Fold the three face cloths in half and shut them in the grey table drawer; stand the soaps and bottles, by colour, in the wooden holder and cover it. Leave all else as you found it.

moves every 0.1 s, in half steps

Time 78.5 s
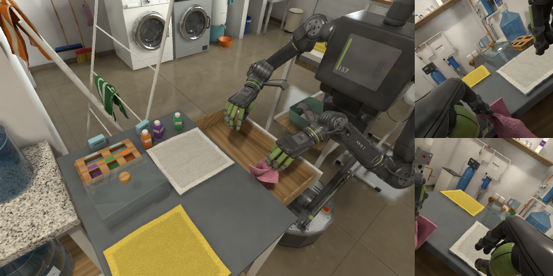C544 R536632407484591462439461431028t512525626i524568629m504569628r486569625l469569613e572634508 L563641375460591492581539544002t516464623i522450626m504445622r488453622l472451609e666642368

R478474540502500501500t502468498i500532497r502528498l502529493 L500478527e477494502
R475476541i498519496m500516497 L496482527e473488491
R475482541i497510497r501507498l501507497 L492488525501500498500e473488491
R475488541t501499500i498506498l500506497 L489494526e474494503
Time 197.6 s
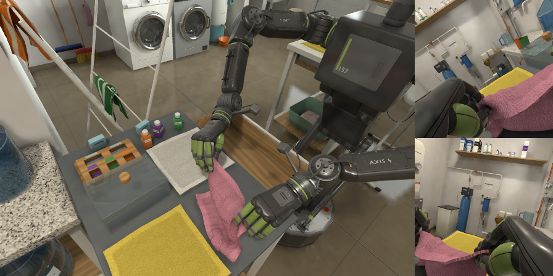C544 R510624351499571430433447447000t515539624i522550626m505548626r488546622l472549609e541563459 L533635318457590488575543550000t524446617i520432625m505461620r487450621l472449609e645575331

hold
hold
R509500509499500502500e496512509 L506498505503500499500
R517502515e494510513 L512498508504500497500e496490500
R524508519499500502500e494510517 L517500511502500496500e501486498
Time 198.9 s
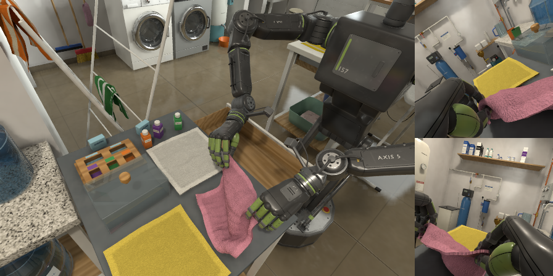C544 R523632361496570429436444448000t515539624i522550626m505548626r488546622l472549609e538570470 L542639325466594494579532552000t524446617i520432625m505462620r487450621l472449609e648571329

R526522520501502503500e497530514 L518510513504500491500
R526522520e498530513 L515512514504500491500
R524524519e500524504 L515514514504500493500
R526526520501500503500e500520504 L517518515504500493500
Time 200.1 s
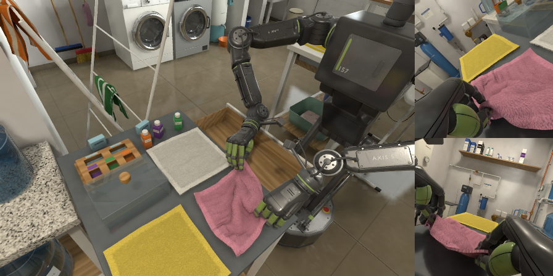C544 R537648372490572431437442449000t515539624i522550626m505548626r488546622l472549609e538586477 L552651333484599502583512555000t524446617i520432625m505462620r487450621l472449609e646569330

R513512511502502501500 L508512506504500493500
R505506507 L505506503
hold
hold
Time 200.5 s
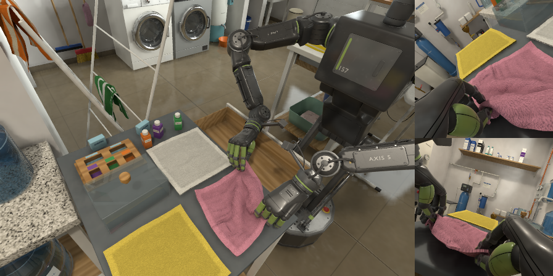C544 R539651374489573432436442449000t515539624i522550626m505548626r488546622l472549609e538588478 L553653334489599504583508555000t524446617i520432625m505462620r487450621l472449609e645570330

hold
hold
hold
L503496499
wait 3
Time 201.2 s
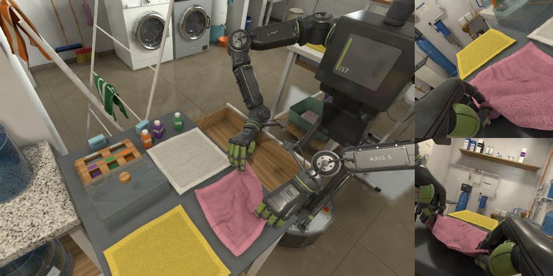C544 R539651374489573432436442449000t515539624i522550626m505548626r488546622l472549609e538588478 L553653334488599504583508555000t524446617i520432625m505462620r487450621l472449609e646569330

R502494501 L500490500499500502500
R501490498 L501484498497500505500
R499486497 L499476497496500509500
R497482496 L499472497497500510500
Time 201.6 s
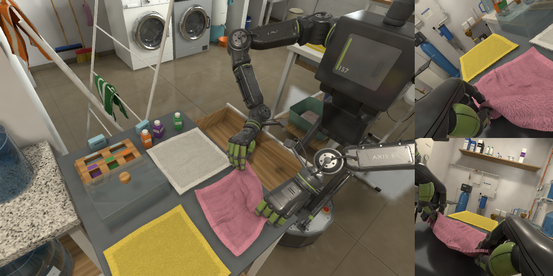C544 R539649373489573432436442449000t515539624i522550626m505548626r488546622l472549609e538587478 L552650333484599501583513555000t524446617i520432625m505462620r487450621l472449609e647569330

R496480494502502501500 L497468496496500512500
R498480495 L497470496496500512500
R499484497 L499476497496500509500
R498488499 L500482500497500505500
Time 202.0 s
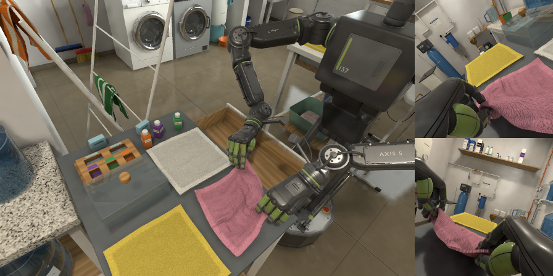C544 R538646372488573433436443449000t515539624i522550626m505548626r488546622l472549609e538585477 L551644333477597498582520554000t524446617i520432625m505462620r487450621l472449609e650569328

L501490498
hold
L502496501
hold
L502498501499500502500t495487492m500501500l500499500
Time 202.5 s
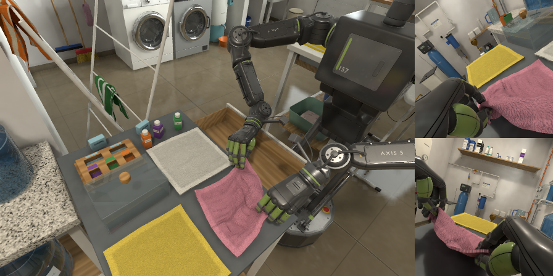C544 R538646372488573433436443449000t515539624i522550626m505548626r488546622l472549609e538585477 L551643332476597498582521554000t524446617i520432625m505462620r487450621l472449609e651569328

Lt494500499i501507498m499489504r500491502l498491502
Lt491527507i501491501m498466507r499477503l497475503
Lt491543507i501480501m499454506r499467501l500466500
Lt492547505i501478500m500456501r501469498l501475498
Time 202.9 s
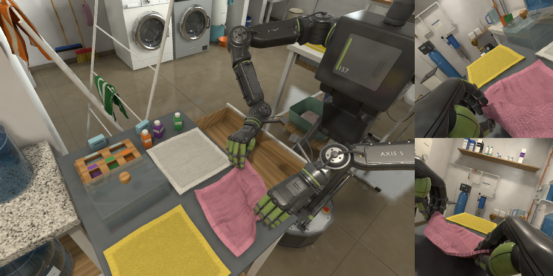C544 R538646372488573433436443449000t515539624i522550626m505548626r488546622l472549609e538585477 L551644332476597498581521554037t517475624i521418626m503428627r486424624l470420612e651569328

Lt497531501i500483499m501469497l502487497
Lt499514500i500491499m501480496l502492497
Lt500503500m501487497l501493498
Li499500500
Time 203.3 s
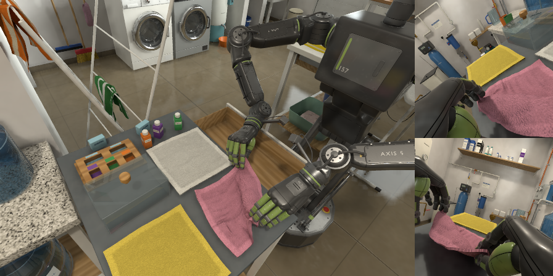C544 R538646372488573433436443449000t515539624i522550626m505548626r488546622l472549609e538585477 L551644332476597498581521554078t515496624i522403625m504403623r488411621l473412610e651569328

Li499503500m501497500l499495498
Li499505500m500500501
Li499506501m500502502
Li499506501m500504502
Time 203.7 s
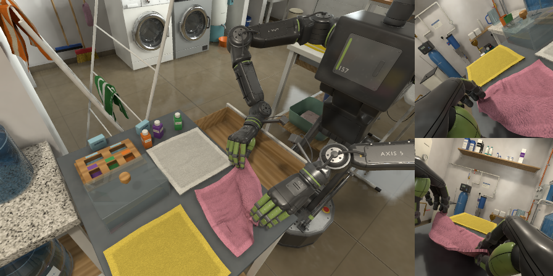C544 R538646372488573433436443449000t515539624i522550626m505548626r488546622l472549609e538585477 L551644332476597498581521554075t515496624i521408625m504404624r488410621l473412609e651569328

Li499505501m500504502
Li499504500m500504501
Lm500503501
Lm500503500
hold
Lm500502500
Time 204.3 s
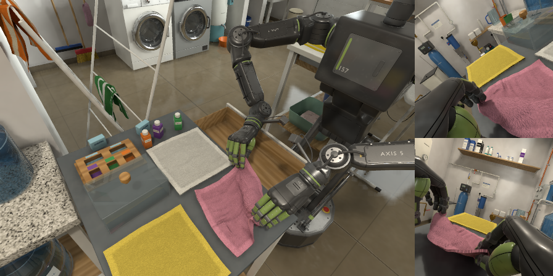C544 R538646372488573433436443449000t515539624i522550626m505548626r488546622l472549609e538585477 L551644332476597498582521554069t515496624i520413625m504410625r488410621l473412610e651569328

Li500499500
L504494502
L507490504501500498500i500498500e496484503
L508484506504500497500m501501500
L509476509504500497500i500498500
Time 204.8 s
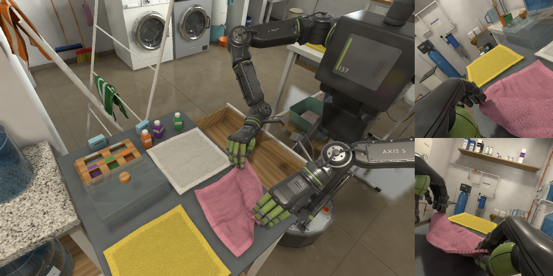C544 R538646372488573433436443449000t515539624i522550626m505548626r488546622l472549609e538585477 L552642333477597499582520554069t515495624i521412625m504411625r488410621l473412610e651566328

L513472509504498496500i500498500
L515470510503500495500
L513474509503500495500i500498500
L510478507503500495500
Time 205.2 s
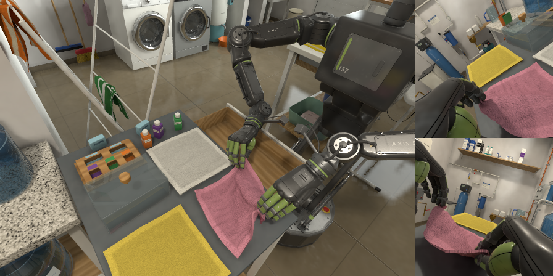C544 R538646372488573433436443449000t515539624i522550626m505548626r488546622l472549609e538585477 L554637334480598501582516555070t515495624i521411625m504411625r488410621l473412609e653561328

L506484505i500498500
hold
L504496502m500501500
hold
hold
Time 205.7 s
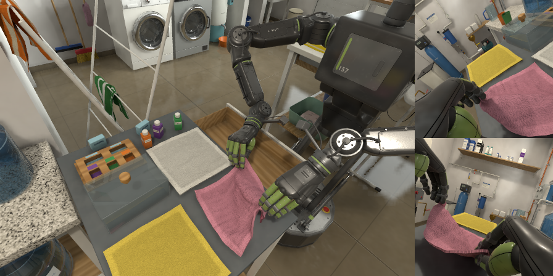C544 R538646372488573433436443449000t515539624i522550626m505548626r488546622l472549609e538585477 L555635335482598502582514555070t515495624i521410625m504411625r488410621l473412609e653560328

L502498501
Li500501500
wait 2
Lm500499500
hold
Li500501500
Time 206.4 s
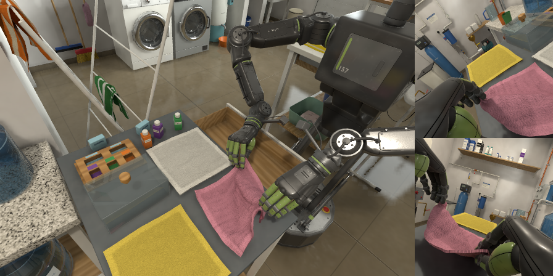C544 R538646372488573433436443449000t515539624i522550626m505548626r488546622l472549609e538585477 L555635335482598502582514555070t515495624i521410625m504411625r488410621l473412609e653560328

hold
hold
hold
hold
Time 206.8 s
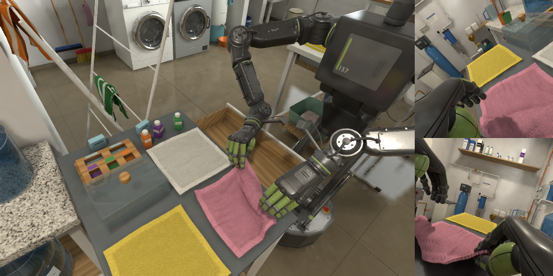C544 R538646372488573433436443449000t515539624i522550626m505548626r488546622l472549609e538585477 L555635335482598502582514555070t515495624i521411625m504411625r488410621l473412609e653560328

hold
hold
hold
hold
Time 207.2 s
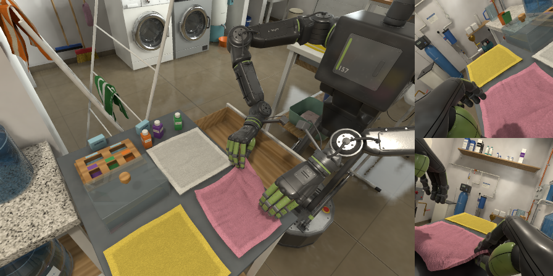C544 R538646372488573433436443449000t515539624i522550626m505548626r488546622l472549609e538585477 L555635335482598502582514555070t515495624i521411625m504411625r488410621l473412609e653560328

hold
hold
R505500503 L496502496501502498500t500502500i500498500m500498500r500498500l499495498
R509502504 L490506488502506496500t500508500i500492500m500492500r500492500l499490496
R513506506 L483510480502510496500
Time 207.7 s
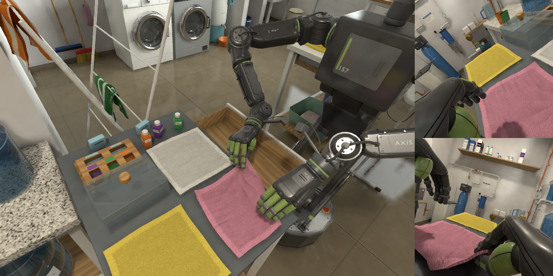C544 R539646372488573433436443449000t515539624i522550626m505548626r488546622l472549609e538585477 L553636333484599504584512553079t515500624i521406626m504406626r488406621l473408608e652560328

R514508507 L477512475500512496500r500494500l500493497
R514508507501502503500 L475512474501514494500l500496498
R516508508 L475512474501514494500e475522510
R516508508 L476512472501514494500
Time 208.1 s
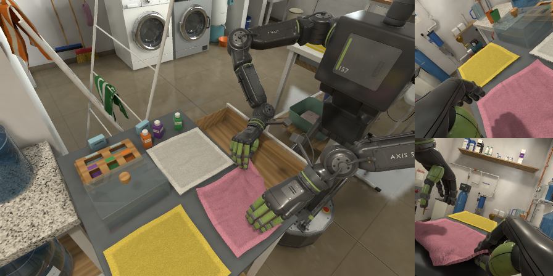C544 R542649374487574434436442449000t515539624i522550626m505548626r488546622l472549609e538587477 L548639327489599506590507544086t515504624i521403625m504403625r488402621l473405607e647562330

R516508508 L476514472501514494500
R516508508 L476512472500514496500
R516508508502502501500 L478514473501514494500
R513506506 L481510479500510496500
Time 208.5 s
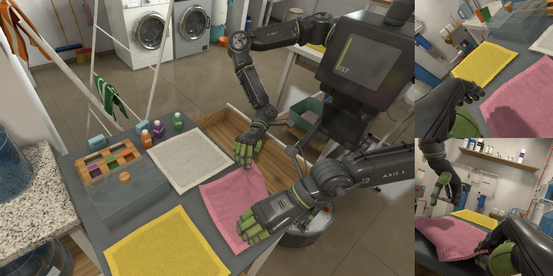C544 R545651375486574434436443449000t515539624i522550626m505548626r488546622l472549609e539589477 L542643321494599508594503535086t515504624i521403625m504403625r488402621l473405607e641570333

R509504504 L488508487499508497500
R507502504
L503500499
hold
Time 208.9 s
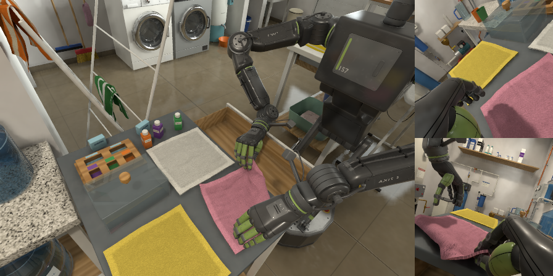C544 R546652376486574434436443449000t515539624i522550626m505548626r488546622l472549609e539590477 L541644320495600508595502532086t515504624i521403625m504403625r488402621l473405607e639573334

hold
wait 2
R499498502
L503496504
hold
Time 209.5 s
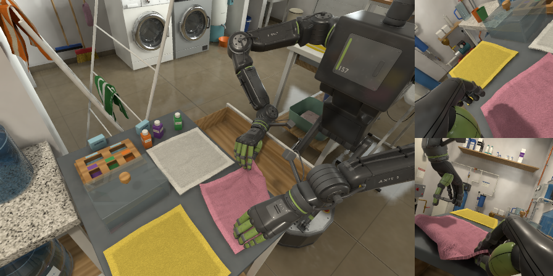C544 R545652376486574434436443449000t515539624i522550626m505548626r488546622l472549609e539590477 L541644320495600508595502532086t515504624i521403625m504403625r488402621l473405607e639573334

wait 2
Rt504533483i497481491m500491494r499503500l500502500
Rt502515493i498499499m499503498r499508500l498508501
Rt500493499i499512500m499518501r499517500l499518501
Rt500485500i500517500m499519499r500519501l500519500
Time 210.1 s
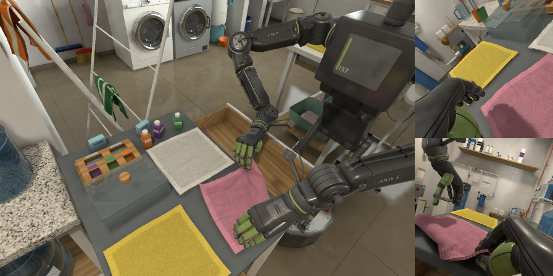C544 R545652376486574434436443449000t515540623i521555626m504554626r487554622l471556610e539590477 L541644320495600508595502532086t515504624i521403625m504403625r488402621l473405607e639573334

Rt500481501i500518499m500517499r501513500
Rt500487501i500512499m500508499r501509500l501507499
Rt500495500i500504499l501504499
Rt500500501i500499500
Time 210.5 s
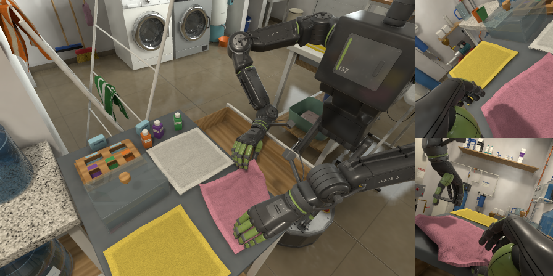C544 R545652376486574434436443449032t515523624i521571625m504570625r488569622l472571609e539590477 L541644320495600508595502532086t515504624i521403625m504403625r488402621l473405607e639573334

Rt500501500
hold
Rm500499500
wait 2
R505498507
R507496517
